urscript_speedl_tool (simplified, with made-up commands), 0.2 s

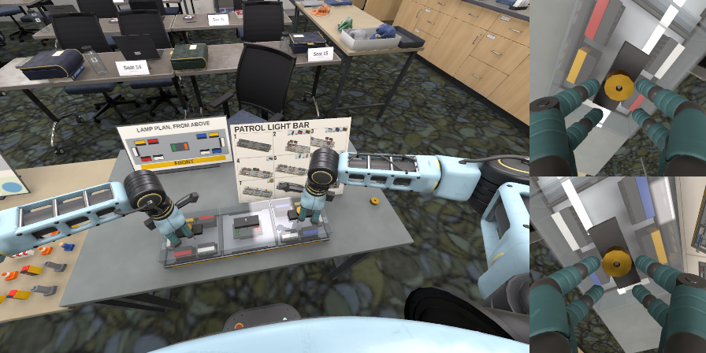R 137 568 293, 0 100 0, 22 0 98, 36, tips 18 -26 131, 19 26 131, -19 25 130, -19 -24 130. L -252 566 226, 0 100 -1, 63 0 -78, 37, tips 19 27 131, 19 -27 131, -19 -25 131, -19 25 131. Base. Camera 1530, 0 79 61, 100 0 0

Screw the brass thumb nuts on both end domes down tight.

right: speedl(in_tool([0.010, 0.035, -0.002, 0.00, 0.04, -2.07]), a=5)
right: rq_move(172)
right: set_thumb([0.000, 0.000, 0.000])
right: set_index([0.000, 0.000, 0.000])
right: set_middle([0.000, 0.000, 0.000])
right: set_ring([0.000, 0.000, 0.000])
left: speedl(in_tool([0.011, 0.036, -0.003, 0.02, 0.04, -2.14]), a=5)
left: rq_move(171)
left: set_thumb([0.000, 0.000, 0.000])
left: set_index([0.000, 0.000, 0.000])
left: set_middle([0.000, 0.000, 0.000])
left: set_ring([0.000, 0.000, 0.000])
set_base([0.000, 0.000, 0.00])
